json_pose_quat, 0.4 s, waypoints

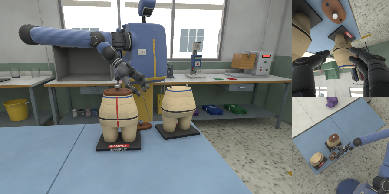R 627 -228 224, 45 54 -71, -65 74 15, 58, tips 0 -43 177, 15 37 178, -15 37 178. Base. Camera 1450 -514 445, -90 34 -29, 35 94 0
{"arm": {"position": [0.627, -0.228, 0.224], "rotation": [0.327, -0.300, 0.874, 0.197], "gripper": 0.058, "thumb": [0.000, -0.043, 0.177], "index": [0.015, 0.037, 0.178], "middle": [-0.015, 0.037, 0.178]}, "base": [0.000, 0.000, 0.000]}

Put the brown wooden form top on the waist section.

{"arm": {"position": [0.621, -0.241, 0.090], "rotation": [0.327, -0.160, 0.914, 0.180], "gripper": 0.056, "thumb": [0.000, -0.040, 0.177], "index": [0.015, 0.039, 0.178], "middle": [-0.015, 0.038, 0.178]}, "base": [0.000, 0.000, -0.001]}
